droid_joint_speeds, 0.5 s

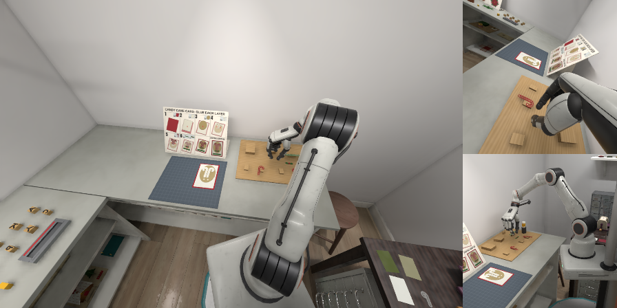R joints 44 37 84 6 94 -140, 520 -278 914, -15 9 -98, 53 85 -1, 6, tips 22 47 176, 22 85 178, 9 62 105, -14 57 93, -30 56 84. Torso joints 498. Base. Camera 18 132 1566, 66 -20 -72, -29 -96 0

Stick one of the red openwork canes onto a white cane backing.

[-0.19, 0.09, 0.17, 0.17, -0.26, 0.09, 0.96, 0.000, 0.000, 0.000, 0.000, 0.003, 0.001, 0.000, 0.000, 0.000, 0.000, 0.000, 0.000, 0.000, 0.000, 0.002, 0.000, 0.000, 0.000, 0.000]
